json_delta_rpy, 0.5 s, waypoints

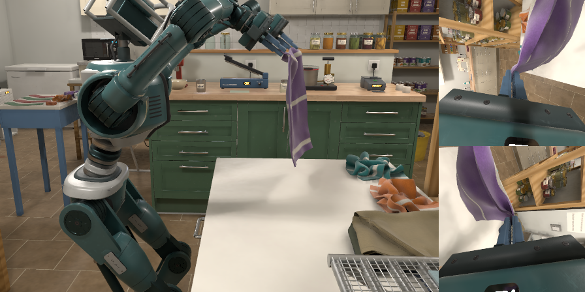R 510 1 1251, 79 -7 -60, 58 -19 79, 4. L 577 210 1250, 75 -24 -62, -59 20 -78, 4. Base. Camera 374 -1248 1312, -4 96 -28, 100 4 0

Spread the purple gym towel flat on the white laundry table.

{"right": {"position": {"x": 57.4, "y": -31.9, "z": -15.3}, "rotation": {"roll": -1.5, "pitch": -2.4, "yaw": 3.8}, "grip": 0.00}, "left": {"position": {"x": 40.4, "y": -24.6, "z": -15.1}, "rotation": {"roll": -0.7, "pitch": -2.9, "yaw": 5.0}, "grip": 0.01}, "base": {"forward": -0.1, "left": -0.1, "turn_left": 0.0}}
